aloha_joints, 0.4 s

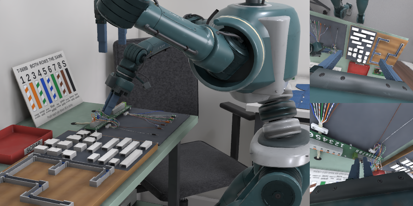R joints 82 36 -97 106 -116 55 -146, 497 -52 849, 35 34 -87, -69 72 -1, 12. L joints 132 50 -98 113 -56 102 -116, 354 200 1126, 0 0 -100, 0 100 0, 110. Torso joints 348. Base. Camera -212 1418 1376, 33 -90 -29, -94 -35 1
[2.298, 0.878, -1.718, 1.970, -0.980, 1.773, -2.022, 1.00, 1.431, 0.626, -1.699, 1.849, -2.021, 0.961, -2.556, 0.11, 0.348, 0.000, 0.000, 0.000]

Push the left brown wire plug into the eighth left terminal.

[2.298, 0.879, -1.718, 1.971, -0.980, 1.772, -2.022, 1.00, 1.443, 0.620, -1.697, 1.846, -2.000, 0.985, -2.552, 0.17, 0.348, 0.000, 0.000, 0.000]
